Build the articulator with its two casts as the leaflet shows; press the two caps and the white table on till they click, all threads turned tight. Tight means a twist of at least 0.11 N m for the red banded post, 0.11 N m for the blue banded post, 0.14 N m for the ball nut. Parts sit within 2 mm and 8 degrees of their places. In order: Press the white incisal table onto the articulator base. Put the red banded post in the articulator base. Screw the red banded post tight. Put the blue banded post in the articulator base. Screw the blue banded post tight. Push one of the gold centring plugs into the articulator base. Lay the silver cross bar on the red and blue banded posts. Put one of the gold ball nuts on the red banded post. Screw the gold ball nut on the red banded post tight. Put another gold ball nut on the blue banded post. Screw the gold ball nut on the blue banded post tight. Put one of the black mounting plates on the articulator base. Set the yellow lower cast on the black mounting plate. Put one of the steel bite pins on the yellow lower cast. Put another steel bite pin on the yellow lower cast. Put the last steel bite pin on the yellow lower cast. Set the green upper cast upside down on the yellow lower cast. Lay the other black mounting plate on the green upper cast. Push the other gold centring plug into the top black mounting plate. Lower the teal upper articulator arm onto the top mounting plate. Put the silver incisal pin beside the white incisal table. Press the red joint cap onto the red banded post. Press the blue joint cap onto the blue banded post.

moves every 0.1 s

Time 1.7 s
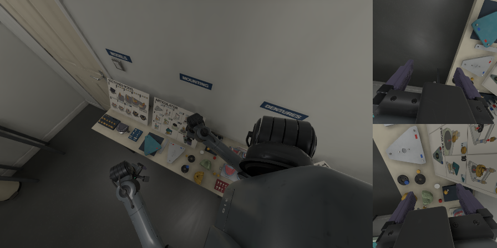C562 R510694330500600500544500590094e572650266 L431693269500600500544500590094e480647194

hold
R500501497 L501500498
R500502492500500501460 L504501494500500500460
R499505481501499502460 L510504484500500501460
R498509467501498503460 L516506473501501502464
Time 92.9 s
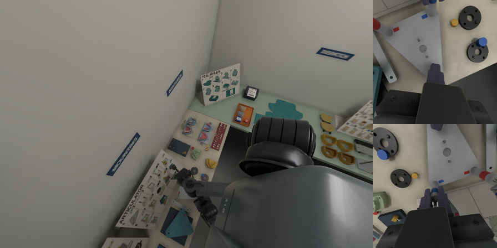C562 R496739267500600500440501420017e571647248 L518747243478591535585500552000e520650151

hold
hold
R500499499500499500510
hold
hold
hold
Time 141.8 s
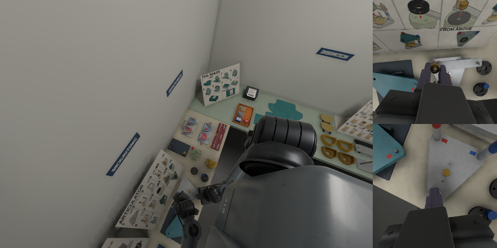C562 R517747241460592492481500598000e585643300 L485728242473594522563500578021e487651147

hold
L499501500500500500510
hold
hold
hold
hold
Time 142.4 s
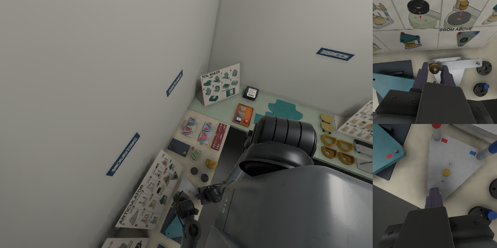C562 R517747241460592492481500598000e585643300 L485728242474594522563500578031e487651147

L500500499499500499500
L500501499497500496500
L500502500494500493500
L500503500492500491500
L499503500491500489500
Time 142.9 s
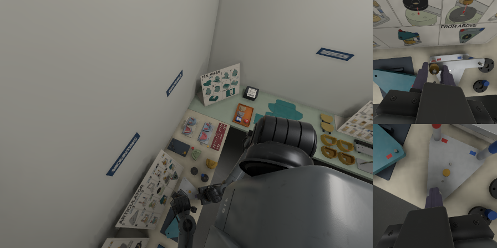C562 R517747241460592492481500598000e585643300 L485729242485598512563500578031e493652148

L499503499491500489500
L500502499491500490500
L500502499493500492500
L500501500496500495500
L500500499498489497500
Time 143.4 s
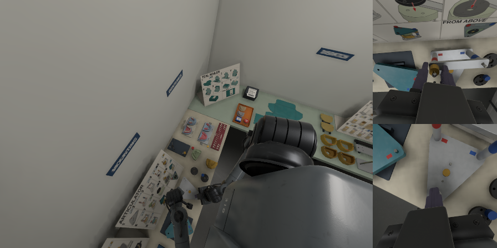C562 R517747241460592492481500598000e585643300 L485730242500600500561500579031e504653156

L499500499499468499500
L500500500500454500500
L500500500500451501500
L500500500500451501500
L499500500500451501500
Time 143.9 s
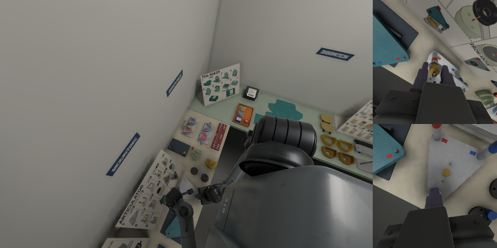C562 R517747241460592492481500598000e585643300 L485730242500600500478500598031e510653160

L500500499500450500500
L500500499499451500500
L500500500499451500500e513497516
L499500500500451501500
L500500499500451501500
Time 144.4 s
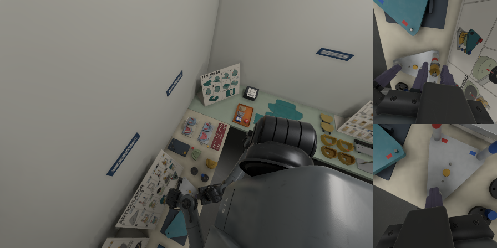C562 R517747241460592492481500598000e585643300 L485730242500600500407500538031e519651169

L500500500499451500500e513496515
L500500499499463500500e501499505
L498500499500483501500
hold
L500500500500500500500
L500500500500501500469
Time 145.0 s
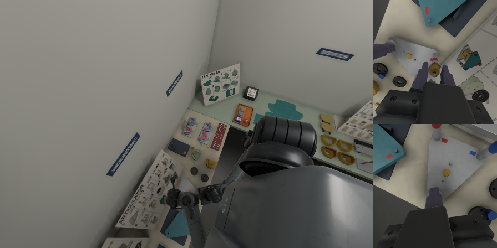C562 R517747241460592492481500598000e585643300 L485730242500600500400500495031e523650173

hold
L500500500500500500500
hold
hold
hold
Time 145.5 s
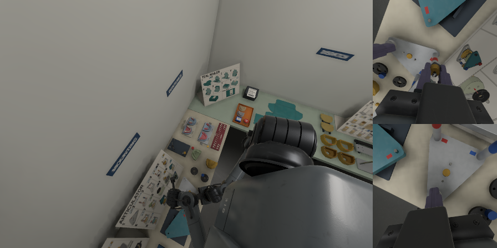C562 R517747241460592492481500598000e585643300 L485730242500600500400500495021e523650173

L500500499500513500500
L500499500500535500500
L500499500500549500500e475507477
L499500500500553500500
L499500499500554500500
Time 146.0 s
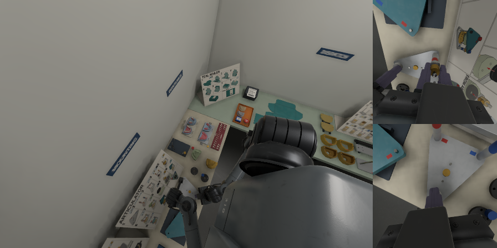C562 R517747241460592492481500598000e585643300 L485730242500600500418500558021e514652165

L500499499500554500500
L500499499500554500500
L499499500500554499500
L499499500500554499500
L500499500500553500500
